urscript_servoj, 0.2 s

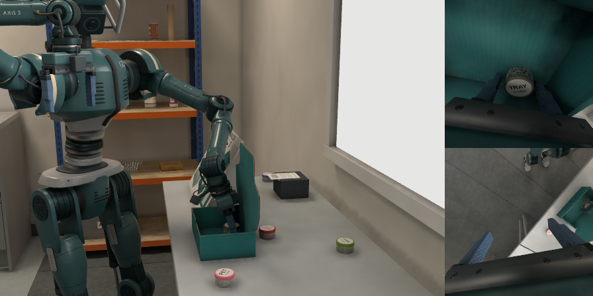R joints -6 124 24 114 128 -90 33, 348 -331 1255, 0 0 -100, 0 100 0, 110. L joints 68 21 -104 78 -124 70 -67, 499 126 823, 21 19 -96, -68 74 0, 66. Torso joints 498. Base. Camera 1311 -1108 1414, -55 80 -22, 83 56 -1
servoj([-0.1019, 2.1727, 0.4172, 1.9816, 2.2295, -1.5652, 0.5694]) # right
rq_move(0) # right
servoj([1.1798, 0.3629, -1.8201, 1.3681, -2.1685, 1.2297, -1.1687]) # left
rq_move(102) # left
set_torso([0.498])
set_base([0.000, 0.000, 0.0000])

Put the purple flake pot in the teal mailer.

servoj([1.1916, 0.3708, -1.8159, 1.3876, -2.1623, 1.2432, -1.1658]) # left
